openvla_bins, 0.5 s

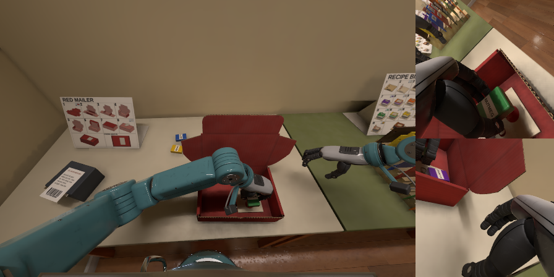R 381 107 507, -5 64 77, -77 -52 38, 59, tips 15 10 124, 21 84 125, 4 84 125. L 152 195 488, 1 64 77, -100 6 -4, 35, tips 14 -19 124, 21 -68 125, 4 -69 125. Base. Head 0 48. Camera 566, 0 -67 -74

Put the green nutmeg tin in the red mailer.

128 128 128 128 128 128 158 128 128 128 128 128 128 128 128 128 128 150 152 128 128 128 53 128 128 128 128 128 128 128 128 128 128 128 128 128 128
